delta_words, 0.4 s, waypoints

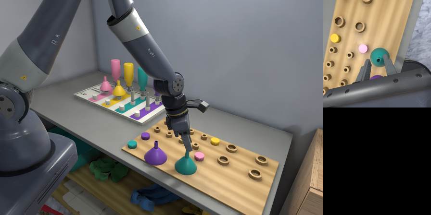R 109 455 598, 35 94 -2, -6 0 -100, 34. Base. Camera 1326, 2 47 88, 100 -4 0

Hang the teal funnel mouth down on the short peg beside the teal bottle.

R left 1 down 36 B500500500
